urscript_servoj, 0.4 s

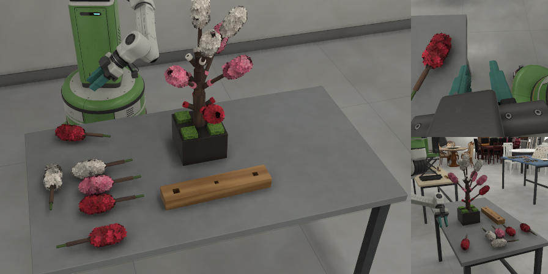R joints -142 60 132 115 -96 -74 90, 463 75 849, 18 -75 -64, -93 -35 14, 32. Torso joints 478. Base. Camera 2178 473 2005, -77 1 -63, 0 100 1
servoj([-2.4759, 1.0516, 2.2974, 2.0017, -1.6791, -1.2866, 1.5728])
rq_move(169)
set_torso([0.478])
set_base([0.000, 0.000, 0.0000])

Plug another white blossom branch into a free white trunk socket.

servoj([-2.4091, 1.0740, 2.2392, 2.0354, -1.4992, -1.2214, 1.4454])
